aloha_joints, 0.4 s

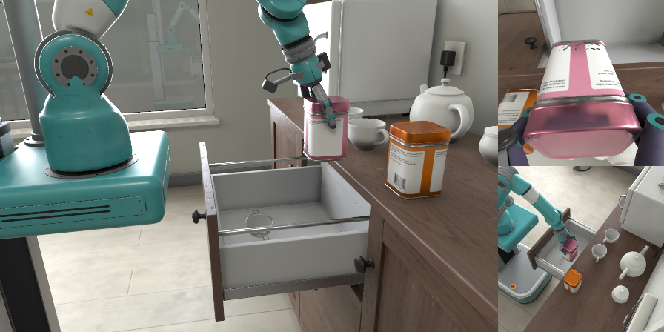R joints -14 25 114 -21 24 -69, 487 85 333, 37 0 -93, 1 100 0, 69, tips 0 -42 122, 10 41 123, -10 41 123. Torso joints 526. Camera 233 -644 514, 13 93 -34, 99 -15 -3
[-0.242, 0.430, 1.987, -0.359, 0.420, -1.206, 0.65, 0.000, -0.042, 0.122, 0.010, 0.041, 0.123, -0.010, 0.041, 0.123, 0.526]

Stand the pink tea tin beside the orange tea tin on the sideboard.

[-0.151, 0.665, 1.548, -0.281, 0.639, -1.491, 0.51, 0.000, -0.026, 0.121, 0.010, 0.025, 0.122, -0.010, 0.025, 0.122, 0.526]
